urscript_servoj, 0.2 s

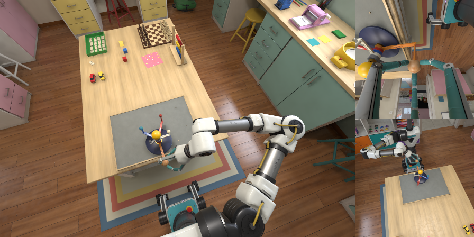R joints 116 57 -88 135 -76 60 116, 386 4 157, 8 56 -83, -80 53 28, 35, tips 0 -25 199, 20 11 199, -21 12 199. Torso joints 156. Base. Camera 262 -26 927, 40 -13 -91, -31 -95 -1
servoj([2.0304, 0.9933, -1.5363, 2.3594, -1.3252, 1.0426, 2.0293])
rq_move(204)
set_thumb([0.000, -0.025, 0.199])
set_index([0.020, 0.011, 0.199])
set_middle([-0.021, 0.012, 0.199])
set_torso([0.156])
set_base([0.000, 0.000, 0.0000])

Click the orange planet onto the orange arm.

servoj([2.0263, 0.9949, -1.5378, 2.3602, -1.3287, 1.0404, 2.0277])
rq_move(202)
set_thumb([0.000, -0.026, 0.199])
set_index([0.021, 0.011, 0.199])
set_middle([-0.022, 0.011, 0.200])
